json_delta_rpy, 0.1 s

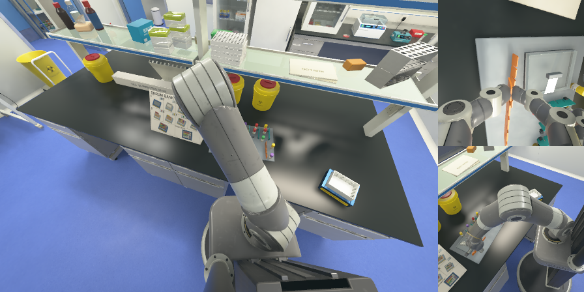R 574 134 130, 29 -7 -96, 92 -24 29, 0, tips 0 -12 175, 30 103 172, 0 8 177, -30 103 173. Base. Camera 11 155 892, 55 -2 -83, -4 -100 0

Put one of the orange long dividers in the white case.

{"arm": {"position": {"x": -9.3, "y": -20.4, "z": 4.6}, "rotation": {"roll": 0.6, "pitch": 0.0, "yaw": -0.8}, "index": {"index_x": 0.0, "index_y": -1.6, "index_z": 1.1}}}
